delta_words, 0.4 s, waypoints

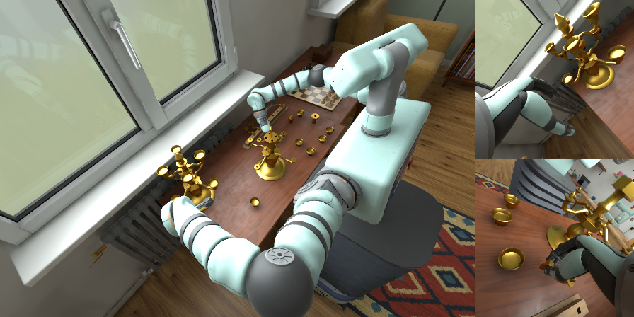R 62 854 788, 14 99 3, 12 1 -99, 7, tips 13 30 104, 20 50 105, 5 49 105. L -250 655 289, 1 100 0, 77 -1 -64, 70, tips 12 2 105, 20 -80 105, 5 -80 105. Base. Camera 909, -9 79 61, 99 11 0

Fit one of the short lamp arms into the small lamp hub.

R left 11 up 140 near 53 tipnear 2 cw 1 tipleft 6 close 7t503520491i498490496m500490495 L right 0 open 1t500501500i500500500m500500500 B500500500
